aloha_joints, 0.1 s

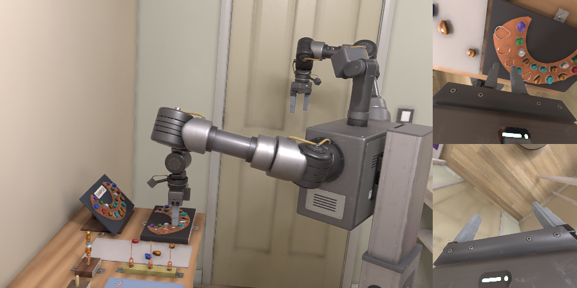R joints -24 147 28 86 -83 50 116, 479 -445 384, 0 0 -100, 0 100 0, 110. L joints 105 37 -118 105 -69 7 14, 515 289 60, 0 0 -100, 62 -79 1, 25. Torso joints 690. Base. Camera -429 1326 670, 59 -77 -23, -78 -62 7
[1.840, 0.653, -2.054, 1.837, -1.205, 0.123, 0.249, 0.23, -0.421, 2.560, 0.484, 1.508, -1.446, 0.878, 2.030, 1.00, 0.690, 0.000, 0.000, 0.000]

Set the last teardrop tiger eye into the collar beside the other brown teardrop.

[1.867, 0.798, -2.082, 1.900, -1.220, 0.100, 0.108, 0.23, -0.420, 2.559, 0.485, 1.509, -1.446, 0.877, 2.032, 1.00, 0.690, 0.000, 0.000, 0.000]
